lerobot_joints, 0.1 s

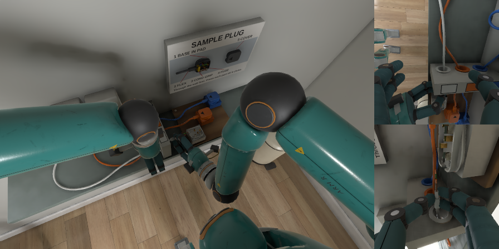R joints 119 2 -143 120 13 -92 -11, 457 8 53, 92 28 -28, -27 -7 -96, 2, tips 0 -10 144, 12 8 146, -12 10 146. L joints 124 53 -113 117 -80 56 84, 419 104 129, 16 0 -99, 99 5 16, 105, tips 0 61 146, 12 -61 147, -12 -61 147. Torso joints 482. Base. Camera 212 94 633, 43 -21 -88, -35 -93 5
{"right_j1.pos": 118.8, "right_j2.pos": 2.2, "right_j3.pos": -143.0, "right_j4.pos": 119.6, "right_j5.pos": 13.2, "right_j6.pos": -91.5, "right_j7.pos": -10.5, "right_grip.pos": 1, "right_thumb_x.pos": 0.0, "right_thumb_y.pos": -9.8, "right_thumb_z.pos": 144.4, "right_index_x.pos": 11.5, "right_index_y.pos": 8.0, "right_index_z.pos": 145.9, "right_middle_x.pos": -11.5, "right_middle_y.pos": 10.0, "right_middle_z.pos": 145.8, "left_j1.pos": 124.3, "left_j2.pos": 52.7, "left_j3.pos": -113.0, "left_j4.pos": 116.6, "left_j5.pos": -79.8, "left_j6.pos": 56.1, "left_j7.pos": 84.1, "left_grip.pos": 83, "left_thumb_x.pos": 0.0, "left_thumb_y.pos": 61.2, "left_thumb_z.pos": 145.7, "left_index_x.pos": 11.5, "left_index_y.pos": -61.5, "left_index_z.pos": 147.1, "left_middle_x.pos": -11.5, "left_middle_y.pos": -60.6, "left_middle_z.pos": 147.0, "t1.pos": 482.0, "forward.pos": 0.0, "left.pos": 0.0, "turn_left.pos": 0.0}

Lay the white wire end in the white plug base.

{"right_j1.pos": 118.9, "right_j2.pos": 5.4, "right_j3.pos": -141.1, "right_j4.pos": 122.1, "right_j5.pos": 12.4, "right_j6.pos": -92.3, "right_j7.pos": -14.5, "right_grip.pos": 0, "right_thumb_x.pos": 0.0, "right_thumb_y.pos": 14.0, "right_thumb_z.pos": 131.4, "right_index_x.pos": 11.5, "right_index_y.pos": -10.5, "right_index_z.pos": 136.5, "right_middle_x.pos": -11.5, "right_middle_y.pos": -9.3, "right_middle_z.pos": 136.1, "left_j1.pos": 124.4, "left_j2.pos": 52.7, "left_j3.pos": -113.0, "left_j4.pos": 116.6, "left_j5.pos": -79.8, "left_j6.pos": 56.2, "left_j7.pos": 84.1, "left_grip.pos": 72, "left_thumb_x.pos": 0.0, "left_thumb_y.pos": 55.2, "left_thumb_z.pos": 145.7, "left_index_x.pos": 11.5, "left_index_y.pos": -50.5, "left_index_z.pos": 147.1, "left_middle_x.pos": -11.5, "left_middle_y.pos": -49.6, "left_middle_z.pos": 147.0, "t1.pos": 481.6, "forward.pos": -0.1, "left.pos": 0.1, "turn_left.pos": 0.0}
